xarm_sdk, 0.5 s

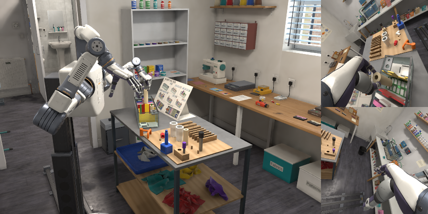R 320 -420 526, 0 0 -100, 100 0 0, 96, tips 15 -12 123, 21 106 124, 4 106 125, -13 107 122, -28 104 102. L 355 597 266, 0 0 -100, -81 58 0, 15, tips 15 -26 124, 15 -68 125, 7 -44 63, -10 -42 56, -22 -42 51. Base. Camera 468 -1582 869, 0 95 -33, 100 0 -1
right.set_servo_cartesian([319.8, -420.4, 525.7, -180.0, 0.0, 90.0])
right.set_gripper_position(850)
right.move_thumb(15.0, -12.1, 123.1)
right.move_index(21.1, 105.7, 124.2)
right.move_middle(4.0, 106.3, 125.3)
right.move_ring(-12.5, 106.7, 121.6)
right.move_little(-28.1, 104.4, 102.2)
left.set_servo_cartesian([355.0, 597.1, 266.4, -179.8, -0.1, -125.7])
left.set_gripper_position(137)
left.move_thumb(14.9, -25.5, 124.3)
left.move_index(15.2, -67.8, 125.1)
left.move_middle(6.7, -44.2, 62.9)
left.move_ring(-10.3, -41.9, 56.1)
left.move_little(-21.8, -41.8, 51.2)
base.move(0.0, 0.0, 0.0)

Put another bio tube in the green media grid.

right.set_servo_cartesian([320.0, -420.8, 525.5, -180.0, 0.0, 90.0])
right.move_thumb(14.9, -12.0, 123.1)
left.set_servo_cartesian([354.6, 599.2, 256.2, -180.1, -0.1, -125.6])
left.set_gripper_position(3)
left.move_thumb(16.0, -42.2, 119.4)
left.move_index(17.3, -51.9, 120.4)
left.move_middle(6.8, -44.2, 62.8)
left.move_ring(-10.0, -41.7, 56.4)
left.move_little(-21.1, -41.0, 52.0)
